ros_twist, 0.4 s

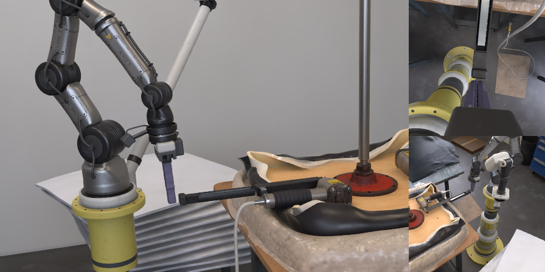R 166 31 53, 7 0 -100, 70 -71 5, 0. Camera 943 -994 529, -53 81 -25, 84 54 -6

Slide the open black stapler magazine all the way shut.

twist: {linear: {x: 0.014, y: 0.015, z: -0.002}, angular: {x: 0.08, y: -0.08, z: 0.00}}
gripper: {position: 0.005}
